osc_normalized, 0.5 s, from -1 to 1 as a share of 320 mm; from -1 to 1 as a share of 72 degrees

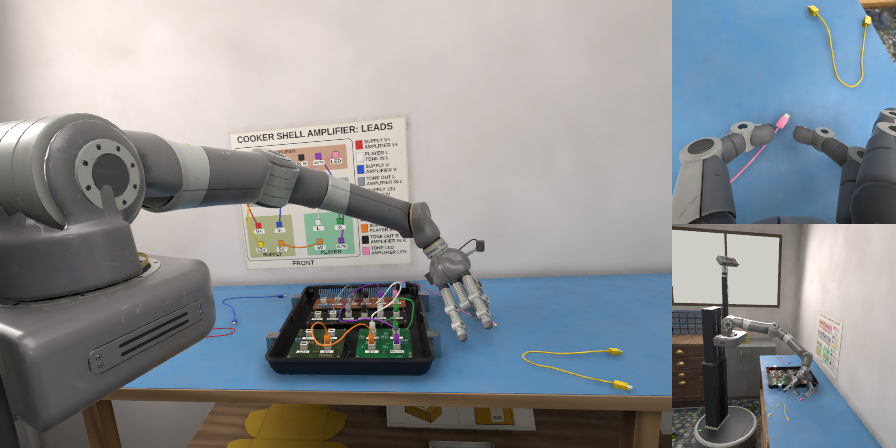R 751 -297 30, -3 -60 -80, -100 -4 6, 22, tips 0 -24 158, 30 122 159, 0 21 160, -30 125 157. Base. Camera -128 -424 437, 85 50 -19, 49 -87 -8

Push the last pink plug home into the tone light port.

[0.000, -0.036, -0.062, 0.019, -0.018, -0.006, 0.71, 0.000, 0.000, 0.000, 0.000, 0.000, 0.000, 0.000, 0.000, 0.000, 0.000, 0.000, 0.000, 0.000, 0.000, 0.000]
